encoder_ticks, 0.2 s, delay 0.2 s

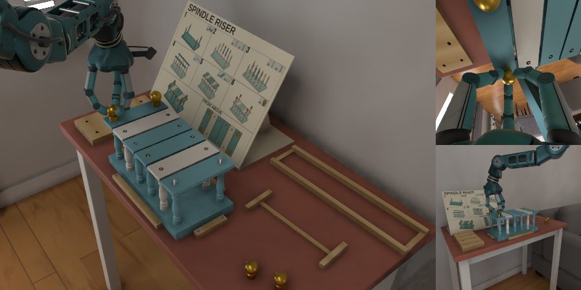R joints -67 41 45 5 -61 170, 274 481 169, -7 -24 -97, -23 -94 25, 22, tips 0 -18 152, 18 10 152, -17 10 152. Torso joints 823. Base. Camera 371 -430 763, 12 78 -62, 99 -15 1
1280,2514,2561,2105,1355,3987,22,0,-18,152,18,10,152,-17,10,152,823,0,0,2048

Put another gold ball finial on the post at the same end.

1274,2550,2486,2130,1361,3889,23,0,-19,152,19,10,152,-18,10,152,823,0,0,2048
